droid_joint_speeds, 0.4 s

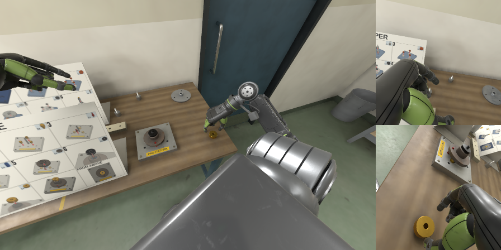R joints -20 45 39 123 89 -97 -48, 284 -365 949, 0 1 -100, 50 87 1, 34, tips 15 13 124, 15 81 125, 6 44 74, -10 40 66, -21 39 60. L joints 91 38 -63 104 75 -64 85, 523 14 1236, 0 -73 -69, -100 -1 0, 40, tips 15 -9 124, 15 -85 125, 6 -43 74, -10 -40 66, -22 -39 59. Torso joints 457. Base. Head -39 51. Camera 81 -49 1421, 49 -39 -78, -63 -78 0

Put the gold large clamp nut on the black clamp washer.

[-0.02, -0.02, 0.03, -0.01, 0.00, -0.01, -0.04, 0.64, 0.000, 0.000, 0.000, 0.000, 0.000, 0.000, 0.000, 0.000, 0.000, 0.000, 0.000, 0.000, 0.000, 0.000, 0.000, 0.00, 0.00, 0.00, 0.00, 0.00, 0.00, 0.00, 0.58, 0.000, 0.000, 0.000, 0.000, 0.000, 0.000, 0.000, 0.000, 0.000, 0.000, 0.000, 0.000, 0.000, 0.000, 0.000, 0.000, 0.000, 0.000, 0.000, 0.00, 0.00]
